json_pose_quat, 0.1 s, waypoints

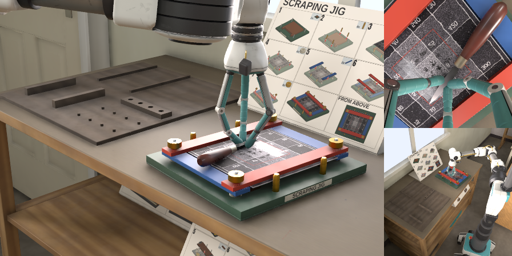R 478 -481 50, -3 0 -100, 7 100 0, 5, tips 0 -13 199, 2 4 198, -7 4 198. Base. Camera -529 -984 508, 79 49 -36, 52 -85 0
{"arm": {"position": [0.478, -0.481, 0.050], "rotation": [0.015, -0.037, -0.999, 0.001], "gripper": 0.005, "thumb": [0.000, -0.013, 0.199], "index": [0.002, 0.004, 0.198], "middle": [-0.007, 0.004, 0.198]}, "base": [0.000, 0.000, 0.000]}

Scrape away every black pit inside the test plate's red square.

{"arm": {"position": [0.449, -0.539, 0.045], "rotation": [0.014, -0.294, -0.956, -0.004], "gripper": 0.000, "thumb": [0.000, -0.006, 0.198], "index": [-0.003, -0.001, 0.196], "middle": [-0.002, 0.002, 0.197]}, "base": [0.000, 0.000, -0.001]}
